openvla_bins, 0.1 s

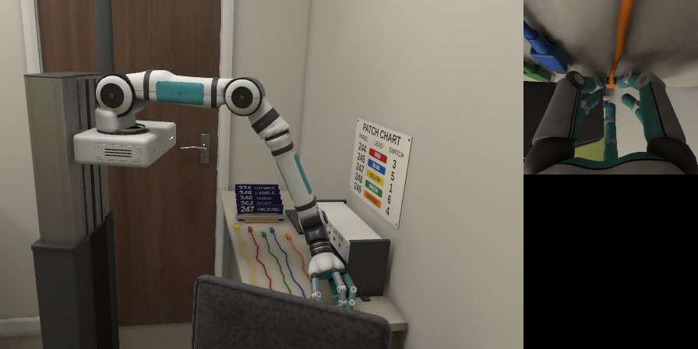R 197 355 1076, 19 87 -45, 77 -42 -48, 38, tips 0 -26 147, 27 -8 146, 16 22 147, -16 22 147, -27 -8 147. Base. Camera 651, 5 -96 -27

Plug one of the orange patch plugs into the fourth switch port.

129 129 128 128 128 128 51 128 128 128 127 129 129 128 128 128 128 128 128 128 128 128 128 128 128
